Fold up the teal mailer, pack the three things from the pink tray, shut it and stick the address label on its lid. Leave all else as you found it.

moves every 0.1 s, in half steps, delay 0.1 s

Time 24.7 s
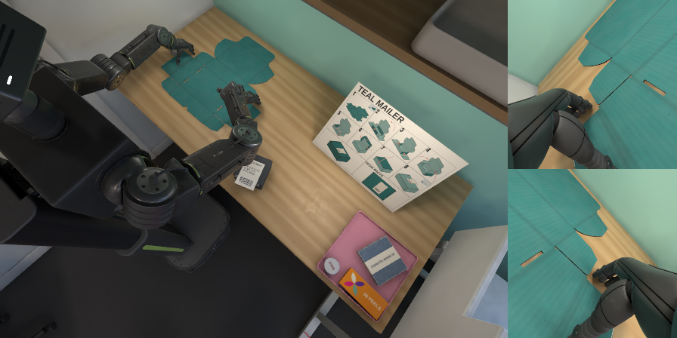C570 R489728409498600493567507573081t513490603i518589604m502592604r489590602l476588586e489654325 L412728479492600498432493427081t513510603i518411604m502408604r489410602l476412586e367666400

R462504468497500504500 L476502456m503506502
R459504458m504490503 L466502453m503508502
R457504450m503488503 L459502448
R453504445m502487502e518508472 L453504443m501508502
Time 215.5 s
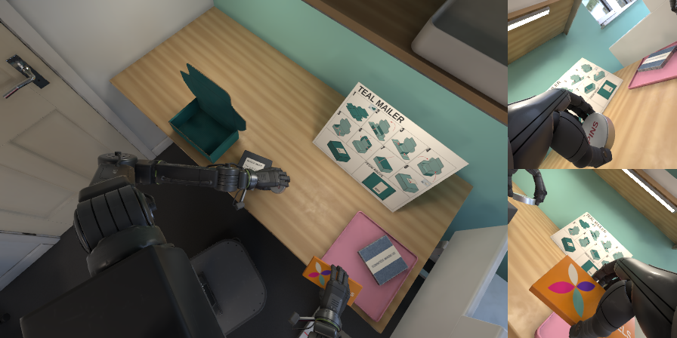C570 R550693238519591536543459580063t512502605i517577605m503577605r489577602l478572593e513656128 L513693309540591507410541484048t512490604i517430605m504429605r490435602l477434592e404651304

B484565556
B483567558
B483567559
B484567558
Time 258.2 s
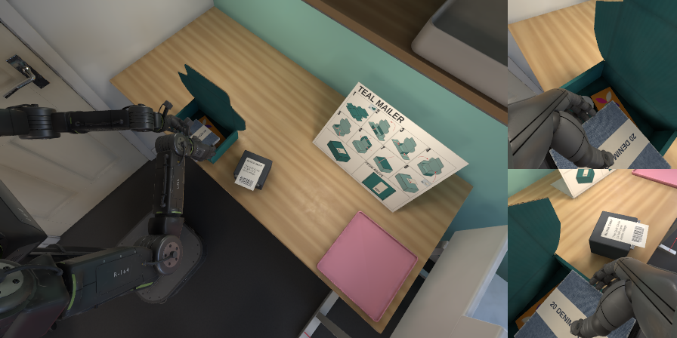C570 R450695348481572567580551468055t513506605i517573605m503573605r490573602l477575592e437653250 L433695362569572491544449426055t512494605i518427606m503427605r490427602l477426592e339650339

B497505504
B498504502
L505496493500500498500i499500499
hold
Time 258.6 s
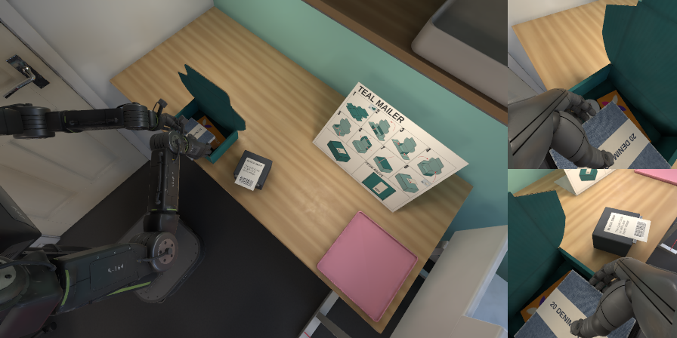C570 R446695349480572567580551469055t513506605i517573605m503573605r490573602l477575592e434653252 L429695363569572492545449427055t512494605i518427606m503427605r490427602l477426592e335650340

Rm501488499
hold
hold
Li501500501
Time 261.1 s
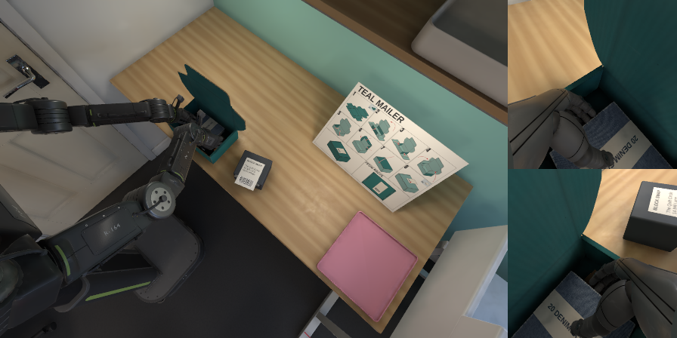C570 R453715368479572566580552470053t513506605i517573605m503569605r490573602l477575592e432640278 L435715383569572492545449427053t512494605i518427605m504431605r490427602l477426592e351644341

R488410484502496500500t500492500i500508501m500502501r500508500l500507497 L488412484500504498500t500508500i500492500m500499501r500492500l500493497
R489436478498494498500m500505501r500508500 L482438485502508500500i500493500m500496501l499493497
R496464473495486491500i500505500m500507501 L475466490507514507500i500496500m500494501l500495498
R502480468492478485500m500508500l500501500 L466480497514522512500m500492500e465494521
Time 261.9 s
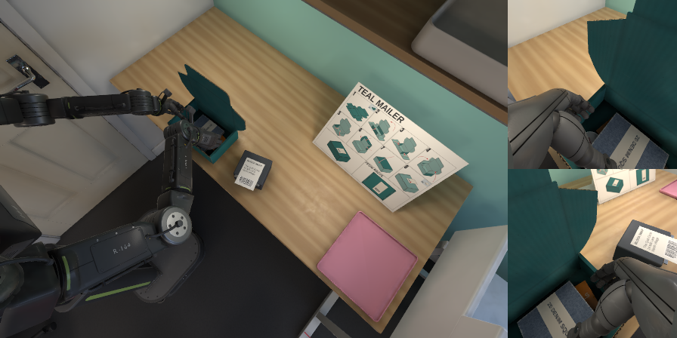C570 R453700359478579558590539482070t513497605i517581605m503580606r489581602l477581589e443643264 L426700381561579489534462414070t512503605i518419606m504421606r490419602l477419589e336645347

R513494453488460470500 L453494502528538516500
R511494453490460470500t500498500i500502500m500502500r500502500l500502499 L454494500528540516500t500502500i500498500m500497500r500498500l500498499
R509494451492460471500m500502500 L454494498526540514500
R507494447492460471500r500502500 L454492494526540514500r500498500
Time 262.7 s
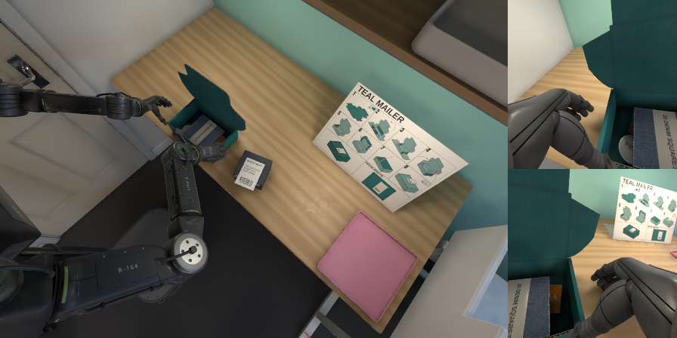C570 R457698342485591539597506523075t513495605i518583605m503583605r489583602l477582589e455640248 L411698381542590493495495400075t512505605i518417606m504417606r490417602l477418589e318640353

R500488439493458475500e538470445 L453488477525542512500
R498488439494458473500e536470444 L453488477525542512500
R497488437496458473500e530470442 L453488475525542510500
R497488435496458473500 L453488473525542510500
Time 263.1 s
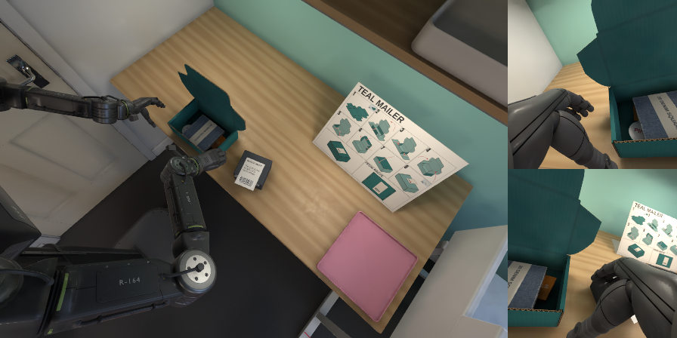C570 R457696332491594533588492546075t513495605i518583605m503583605r489583602l477582589e461635239 L403697377534594497471508405075t512505605i518417606m504417606r490417602l477418589e309636356

R497488435498458473500 L454488471525542508500
R495488435498460473500 L454488471525542506500
R493488432500460474500 L452486471526542504500
R493488432502460474500 L450486469528542504500
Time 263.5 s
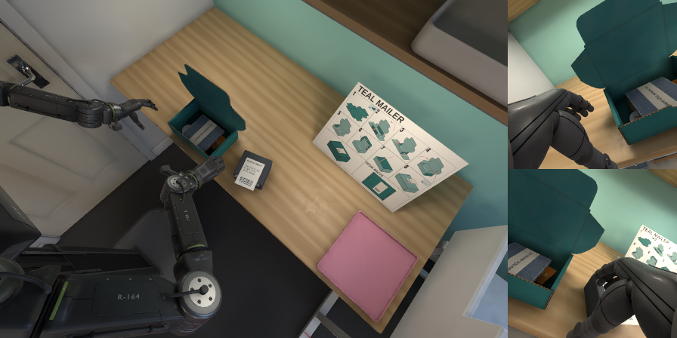C570 R457694322498595530573480565075t513495605i517583605m503583605r489583602l477582589e465630228 L395695373530595504448520417075t512505605i518417606m504417606r490417602l477418589e300632357

R494488430504458474500 L448488467528542502500
R494488430504458472500 L450488469528540500500
R496488431506462475500 L452488469527538498500
R495490435507464477500 L454488471525536497500e456466496
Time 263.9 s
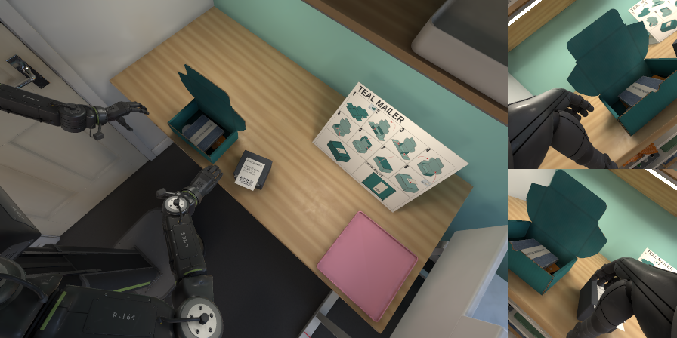C570 R456692311506594532552469580075t513495605i517583605m503583605r489583602l477582589e467625217 L387693369531594512431531435075t512505605i518417606m504417606r490417602l477418589e290626356

R494492443507470481500 L459490474521532497500
R494492453506474483500 L465492479517528496500
R495494465506480487500 L474494482512520498500
R497496475503486492500 L482496487508514497500
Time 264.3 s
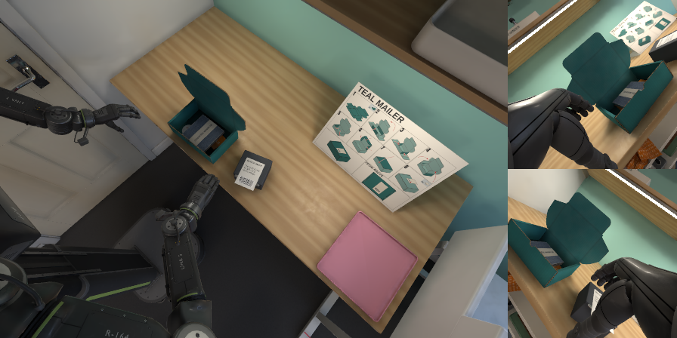C570 R456691302511592537533461586075t513495605i517583605m503583605r489583602l477582589e467619207 L381691365535592518421539453075t512505605i518417606m504417606r490417602l477418589e283621355

R498498486503492496500
Re504492501
hold
hold
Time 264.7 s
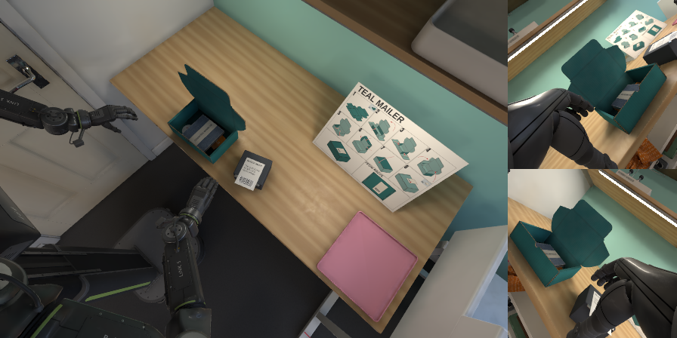C570 R455691299511591539528459587075t513495605i517583605m503583605r489583602l477582589e467617205 L379691364537591519419541458075t512505605i518417606m504417606r490417602l477418589e281620354

hold
hold
Le493508489
Le484524468
Le475538446
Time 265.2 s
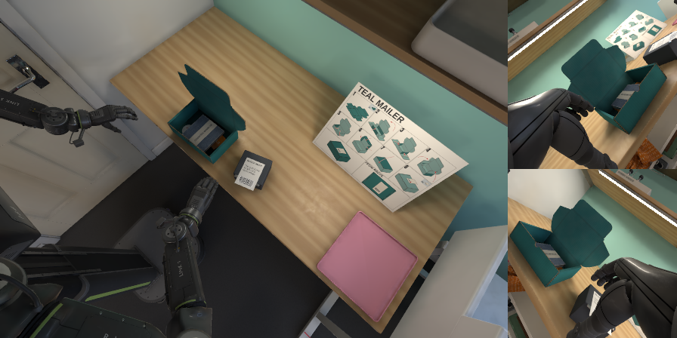C570 R456691299511591539528459587075t513495605i517583605m503583605r489583602l477582589e467617205 L379691364537591518419541458075t512505605i518417606m504417606r490417602l477418589e281620354

Le473548432
Le476552424
Le481552421
Le487552419
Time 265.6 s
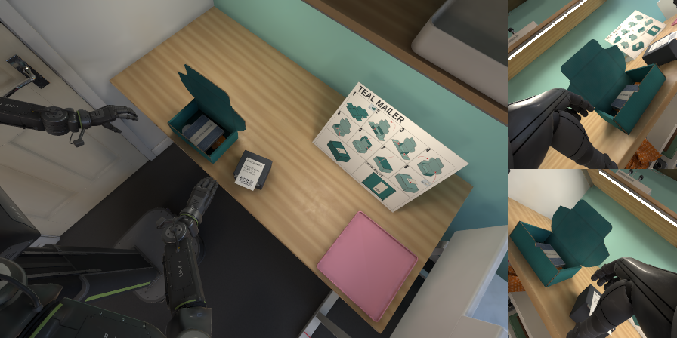C570 R456691299511591539528459587075t513495605i517583605m503583605r489583602l477582589e467617205 L379691364537591518419541458075t512505605i518417606m504417606r490417602l477418589e277627345

Le493550420
Le499546423
Le504544426
Le508542426
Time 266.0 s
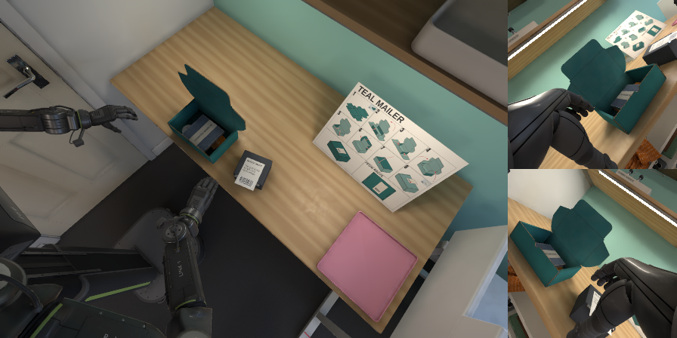C570 R456691299511591539528459587075t513495605i517583605m503583605r489583602l477582589e467617205 L379691364537591518419541457075t512505605i518417606m504417606r490417602l477418589e275635332

Le514542427
Le518540426
Le525540423
Le534542418
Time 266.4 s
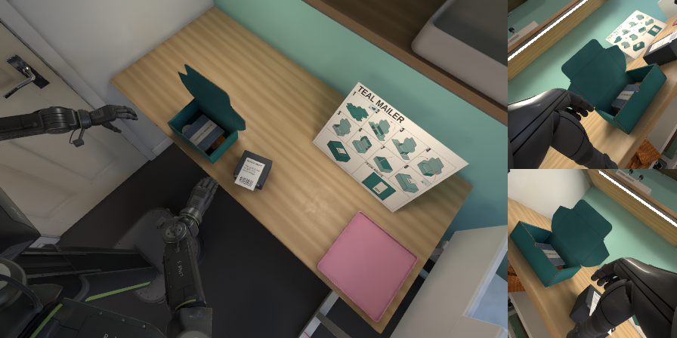C570 R456691299511591539528459587075t513495605i517583605m503583605r489583602l477582589e467617205 L379691364537591518419541457075t512505605i518417606m504417606r490417602l477418589e277641320

Le535536426
hold
hold
hold
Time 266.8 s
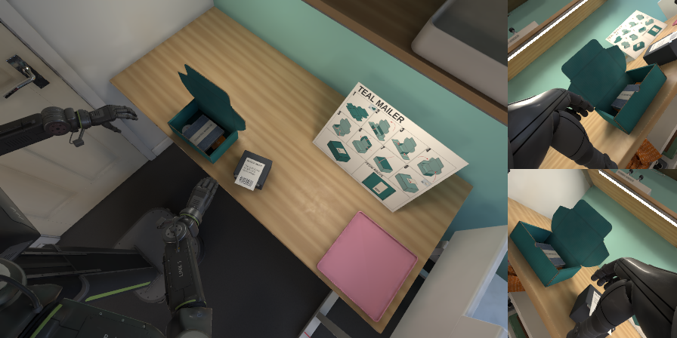C570 R456691299511591539528459587075t513495605i517583605m503583605r489583602l477582589e467617205 L379691364537591518419541457075t512505605i518417606m504417606r490417602l477418589e281647309

hold
hold
hold
Re491508491
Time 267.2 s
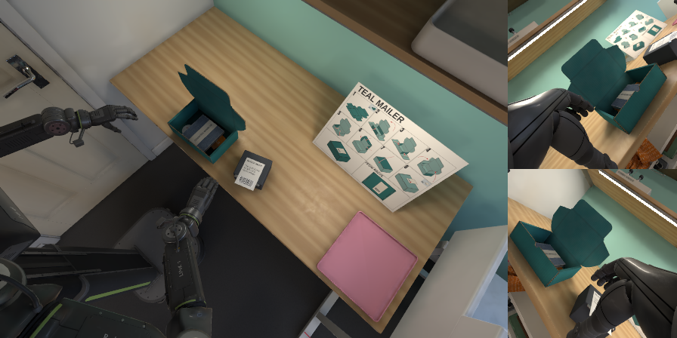C570 R456691299511591539528459587075t513495605i517583605m503583605r489583602l477582589e467617205 L379691364537591518419541457075t512505605i518417606m504417606r490417602l477418589e282648308

Re475522476
Re459536462
Re448544456 L498498500
R498498498e440548455
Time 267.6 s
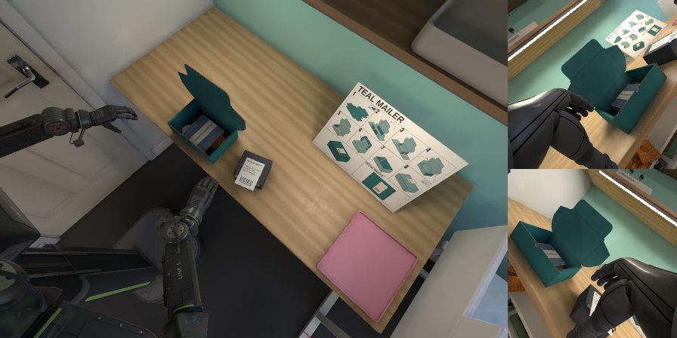C570 R456691300511591539528459587075t513495605i517583605m503583605r489583602l477582589e464620202 L379691364537591518419541457075t512505605i518417606m504417606r490417602l477418589e282648308

Re433550458
Re427552461
Re424552467
Re423550473
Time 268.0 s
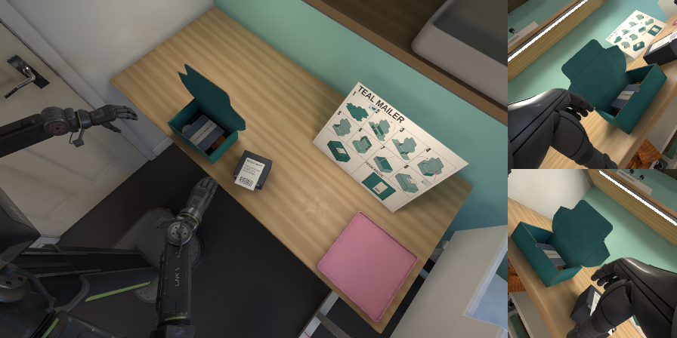C570 R455691300511591539528460587075t513495605i517583605m503583605r489583602l477582589e454627195 L379691364537591518419541457075t512505605i518417606m504417606r490417602l477418589e282648308

Re422548479
Re423546485
Re424544491
Re424542495
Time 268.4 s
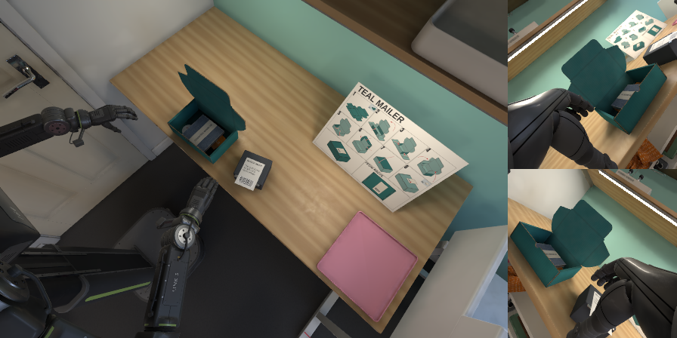C570 R455691299511591539528459587075t513495605i517583605m503583605r489583602l477582589e442635192 L379691364537591518419541458075t512505605i518417606m504417606r490417602l477418589e282648308

Re423540501
Re423540505
Re424538510
hold
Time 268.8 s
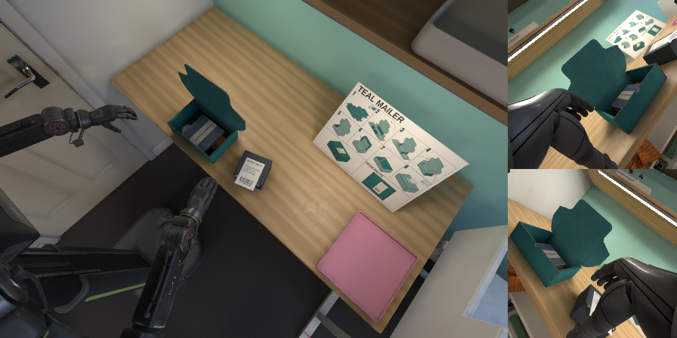C570 R456691299511591539529459587075t513495605i517583605m503583605r489583602l477582589e430642191 L379691364537591518419541457075t512505605i518417606m504417606r490417602l477418589e282648308

hold
hold
hold
hold
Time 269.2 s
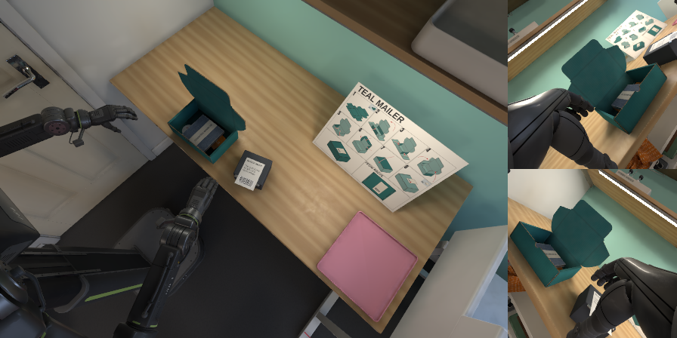C570 R455691299511591539528459587075t513495605i517583605m503583605r489583602l477582589e424645192 L379691364537591518419541457075t512505605i518417606m504417606r490417602l477418589e282648308

B501500500
B508499500
B521497501
B535495502
B545493502
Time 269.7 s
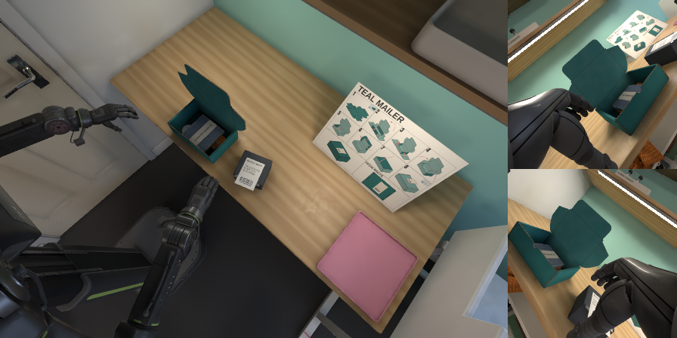C570 R457690301512591540528459587075t513495605i517583605m503583605r489583602l477582589e427645195 L380690366538591519420542458075t512505605i518417606m504417606r490417602l477418589e285648311

B550492502
B550492502
R499498496 B544494502
B533495501
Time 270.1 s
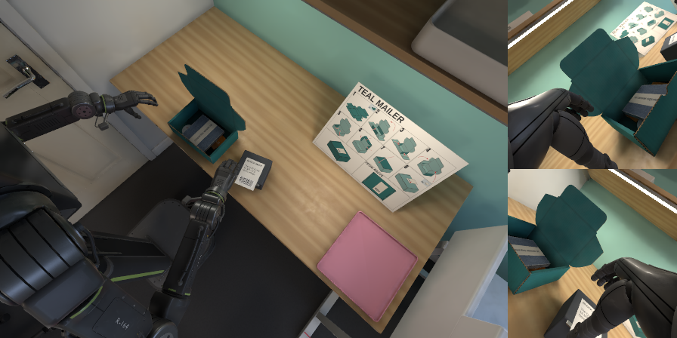C570 R474691317511591539528459587075t513495605i517583605m503583605r489583602l477582589e442645209 L397691381537591518420541457075t512505605i518417606m504417606r490417602l477418589e300648324

B519497501
hold
hold
hold
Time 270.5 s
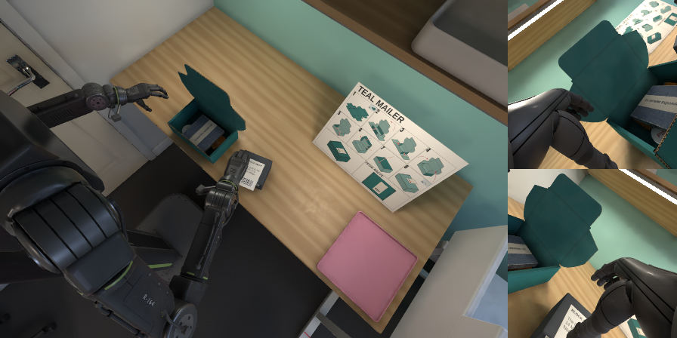C570 R481691324511591539527459587075t513495605i517583605m503583605r489583602l477582589e450645215 L404691387537591518420541457075t512505605i518417606m504417606r490417602l477418589e306647330

hold
hold
hold
hold
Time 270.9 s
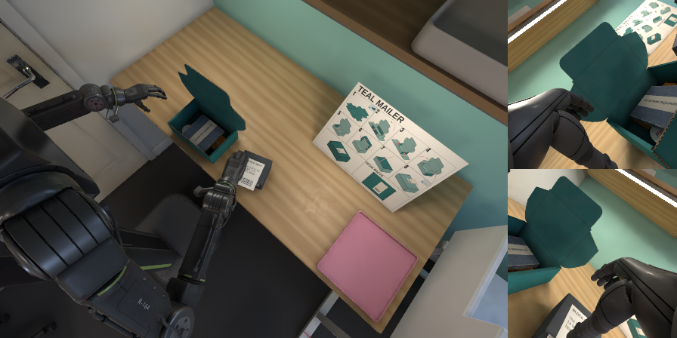C570 R480691323511591539527459587075t513495605i517583605m503583605r489583602l477582589e450645216 L403691387537591519420541457075t512505605i518417606m504417606r490417602l477418589e307648330

hold
hold
R498502498 L498502498
R500516500e500516500 L500516500e500516500
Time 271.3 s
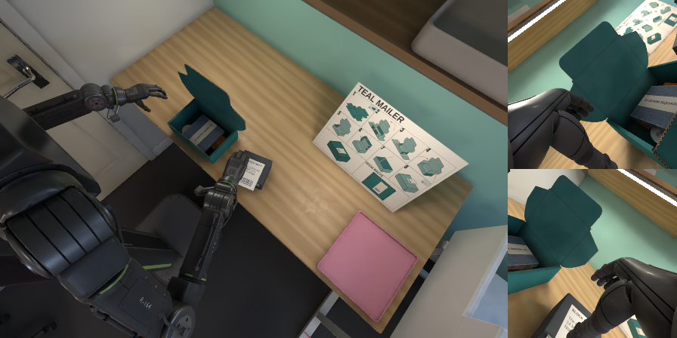C570 R480691323511591539527459587075t513495605i517583605m503583605r489583602l477582589e450645216 L403691387537591519420541457075t512505605i518417606m504417606r490417602l477418589e307648330

R500534500e500534500 L500534500e500534500
R500546500e500550500 L500546500e500548500
R500544500e500550500 L500546500e500550500
R498532500e500536500 L498532500e500536500
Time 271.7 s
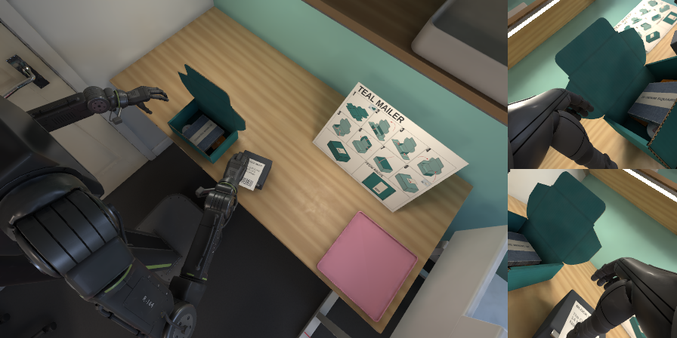C570 R481695323511591539527459587075t513495605i517583605m503583605r489583602l477582589e450649216 L403695387537591519420541457075t512505605i518417606m504417606r490417602l477418589e307652330

hold
hold
hold
hold
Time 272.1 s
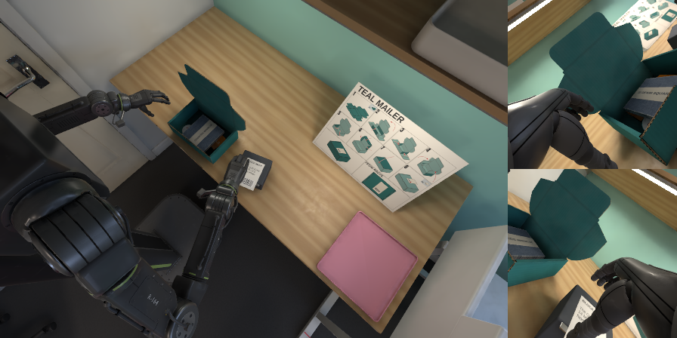C570 R480699323511591539527459587075t513495605i517583605m503583605r489583602l477582589e450654216 L403699387537591519420541457075t512505605i518417606m504417606r490417602l477418589e307656330

hold
R500500502499500504500t500505500i500495500m500494500r500495500l500495502 L527502482495492503500
R501500506499502506500t500510500i500489500m500489500r500489500l500490503 L556504463491484507500
R502500512498504512500t500510500i500488500m500488500r500488500l500489502 L587504443484474510500e630560391
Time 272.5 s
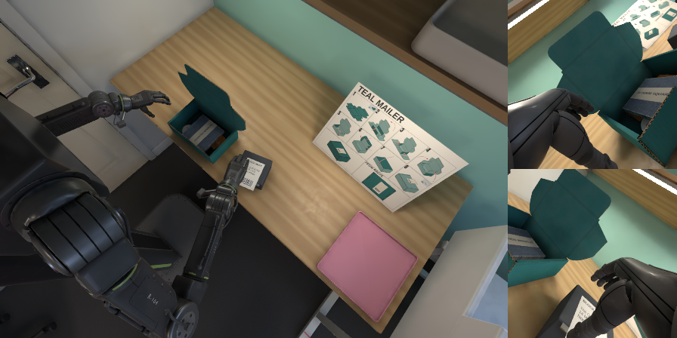C570 R480699324510591539528460587070t513498605i517580606m503580605r489581602l477579590e450654216 L405700386536592518420540455075t512505605i518417606m504417606r490417602l477418589e308657329

R504500517498506516500t500509500i500489500m500488500r500488500l499488501 L606504432480468513500e648550397
R503500525499508522500t500509500i500489500m500488500r500488500l499491499 L619506430476464515500e651536420
R504500531498508526500t500510500i500495500m500495500r500495500l499498499 L620510434473466516500e642524455
R505500539499512534500t500509500i500495500m500495500r500495500l500498500 L611522457475474523500e625518503
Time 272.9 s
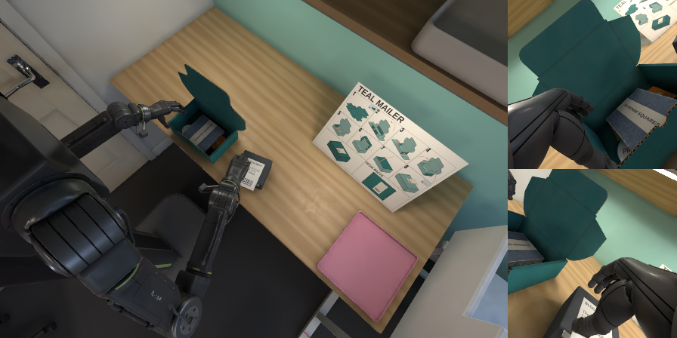C570 R481699326503592538535463586043t513510605i517565606m503565605r489565602l477564592e451655219 L422701375526596512427528437075t512505605i518417606m504417606r490417602l477418589e330666313

R506500547500514540500t500500499 L599536484478484527500e608516549
R507500551502516543500t500507498i500492499m500495499r500497500 L585558510485492532500e591512589
R507502551504518545500t500501500i500499500m501500500 L571574526491496533500e576504610
R509502550506518543500t500510498i500496499m500499499 L547570527496498526500e549498600
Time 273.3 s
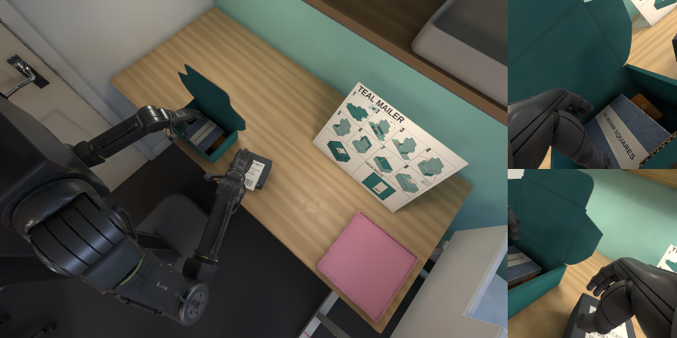C570 R482700334485591539549473583032t513516604i517560605m503561605r490562602l477564592e454658226 L439709371510599503431509428075t512505605i518417606m504417606r490417602l477418589e349669317

R508502547508520544500t500500501i500502500m500501500 L522556519e522496576
R510502546510520544500 L505542509e503498551
R510500546512522542500 L497534504e495498534
R514502546514522542500t500498500 L498528502e496498528
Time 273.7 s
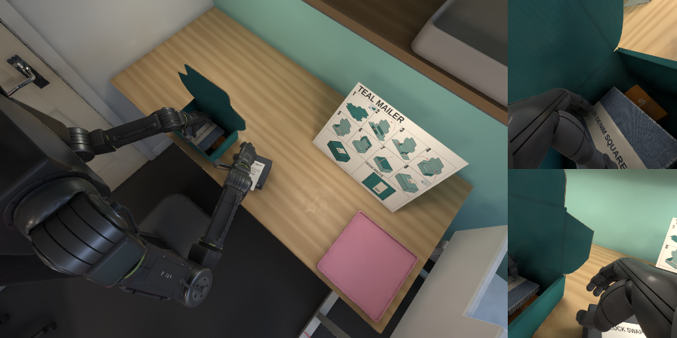C570 R483700342467583546563483576030t513518605i517561605m503561605r490562602l477563592e455661235 L443718374501600502431502427075t512505605i518417606m504417606r490417602l477418589e355669331

R516504547517522541500 L498522502e497498524
R518506547517522541500 L498516502e497498522
R522506545517522539500 Lt501499500e496498518
R528508548519522539500 L496516499t501498500m500499500
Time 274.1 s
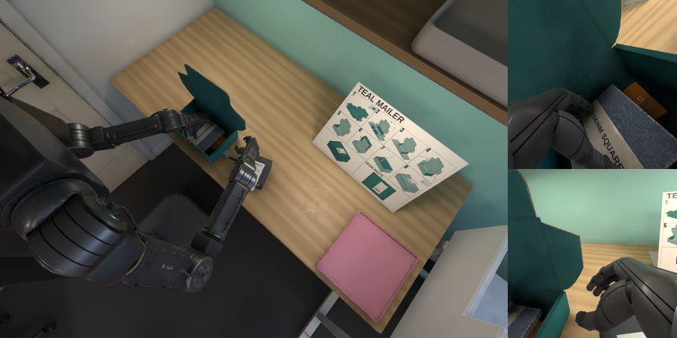C570 R485701350455568557575494566032t513517604i517561605m503561605r490562602l477563592e455663243 L443720375501600502431502427076t512506604i518417606m503418605r490417602l477418589e355668335

R534510549519522539500 Lt501497500
R539514552521522539500 Lm500498500
R541516554521522537500 Lt502496501
R539518552520522533500 Lt502495501m500498501
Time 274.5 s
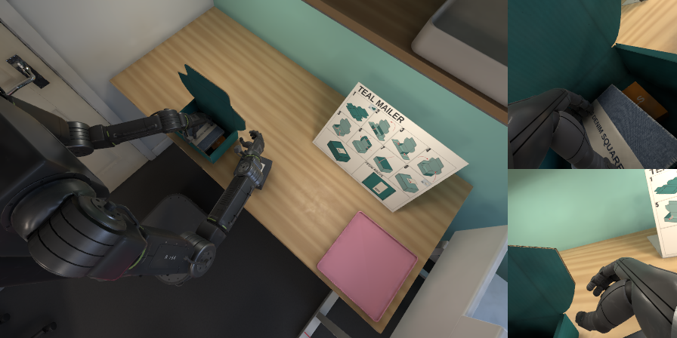C570 R491702359449550570582505557032t513517604i517561605m503561605r490562602l477563592e456664251 L443720375501600502431502427077t512507603i518417606m503418604r490417602l477418589e355668336

R530518547516518527500
R500516540510512518500 Lt502494502
R473512533505506509500t500498500i500502500m500502500r500502500l500502500 Lm500497501
R456508510502498502500e487506494 Lt502493502
